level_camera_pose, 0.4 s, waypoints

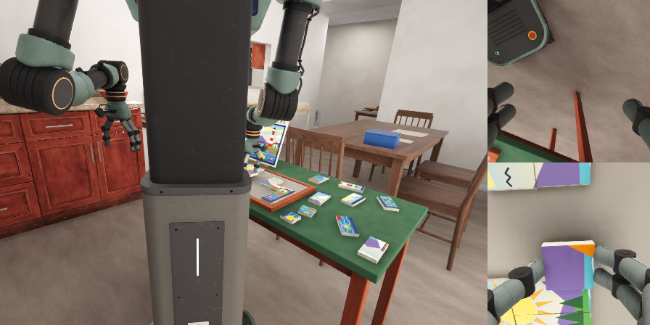R 48 375 1014, 0 100 0, -72 0 -70, 44, tips 0 -30 146, 12 30 147, -12 30 147. L -409 237 841, 0 100 0, -94 0 35, 103, tips 0 61 145, 12 -59 147, -12 -59 147. Base. Camera 422, 2 32 95, 100 -5 0
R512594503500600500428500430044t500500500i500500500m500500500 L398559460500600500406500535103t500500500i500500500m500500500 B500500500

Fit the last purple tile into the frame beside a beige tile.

R512595503500600500428500430029t500509498i500493499m500493499 L398559460500600500406500535104
